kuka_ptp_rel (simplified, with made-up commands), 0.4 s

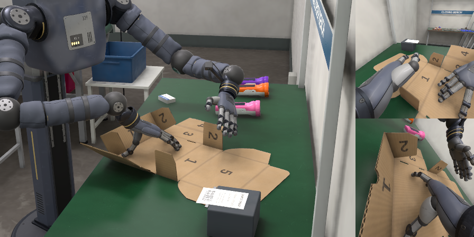R joints 44 39 -69 107 53 -52 0, 463 -52 756, 3 1 -100, 48 88 3, 96, tips 13 -37 104, 59 123 105, 2 146 109, -14 132 110, -37 122 87. L joints 44 25 -37 70 90 -62 -12, 603 67 840, -29 -58 -76, -80 58 -14, 44, tips 68 -89 69, 27 -143 97, 4 -154 102, -17 -145 97, -39 -125 83. Torso joints 648. Base. Camera 1456 -1183 1478, -57 73 -37, 79 61 -1

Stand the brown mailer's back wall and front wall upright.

L: PTP_REL {A1 -1.45, A2 -3.13, A3 0.02, A4 -5.34, A5 0.10, A6 2.02, A7 -2.52}
L: GRIP(44.0)
L: SET_thumb({thumb_x -2.0, thumb_y 0.0, thumb_z 0.0})
